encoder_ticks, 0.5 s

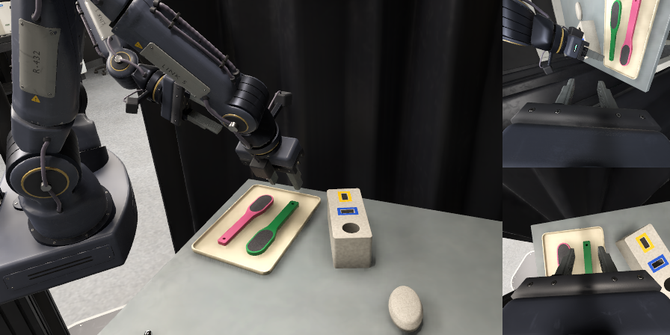R joints 0 20 -22 114 29 28 96, 469 -276 83, 39 29 -88, 59 -80 0, 44. L joints -41 32 15 126 -143 33 31, 381 -161 198, 64 -63 -45, -15 47 -87, 44. Torso joints 465. Camera 204 -897 476, 27 84 -47, 93 -36 -11
2052,2278,1800,3345,2383,2362,3139,44,1587,2409,2218,3482,425,2428,2406,44,465

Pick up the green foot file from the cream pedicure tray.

2078,2322,1833,3338,2423,2326,3105,44,1587,2410,2218,3482,425,2428,2406,44,465
